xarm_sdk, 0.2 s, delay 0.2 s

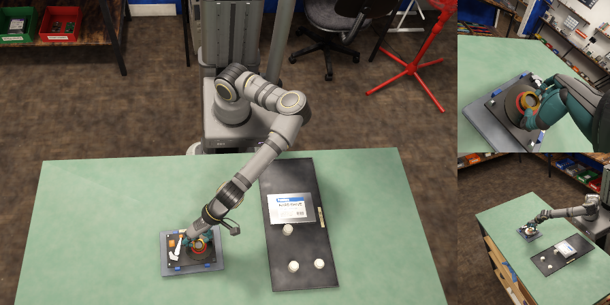R 558 -128 45, 22 3 -97, 24 -97 3, 17, tips 13 18 91, 14 59 92, 5 37 56. Base. Camera 899 -90 1190, -50 5 -87, 5 100 3
arm.set_servo_cartesian([558.4, -128.3, 45.1, 178.4, -12.9, 14.5])
arm.set_gripper_position(182)
arm.move_thumb(13.2, 17.9, 91.1)
arm.move_index(13.9, 59.0, 91.9)
arm.move_middle(5.1, 36.7, 56.2)
base.move(0.0, 0.0, 0.0)

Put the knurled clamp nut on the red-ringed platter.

arm.set_servo_cartesian([559.5, -129.1, 43.1, 178.4, -12.9, 14.5])
arm.set_gripper_position(151)
arm.move_thumb(14.2, 18.9, 90.1)
arm.move_index(14.3, 55.1, 90.6)
arm.move_middle(5.2, 36.7, 56.3)
base.move(0.0, -0.1, 0.0)
